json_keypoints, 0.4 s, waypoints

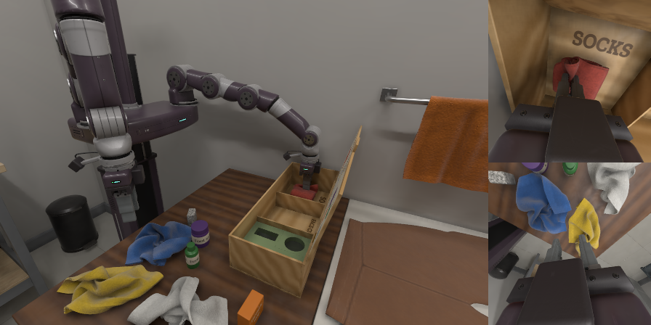R 333 -318 191, 0 0 -100, 71 -70 0, 36. L 617 270 49, 0 11 -99, 5 -99 -11, 8. Base. Camera 813 -585 532, -46 79 -41, 87 50 -1
{"right": {"points": [333.0, -318.2, 310.9, 313.2, -298.3, 190.9, 353.4, -337.7, 190.9]}, "left": {"points": [616.8, 257.4, 168.2, 617.7, 256.4, 47.4, 616.3, 284.0, 50.4]}, "base": [0.0, 0.0, 0.000]}

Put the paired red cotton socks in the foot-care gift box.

{"left": {"points": [618.7, 254.1, 174.3, 619.3, 253.4, 53.6, 618.0, 278.6, 56.1]}, "base": [0.0, 0.1, 0.000]}
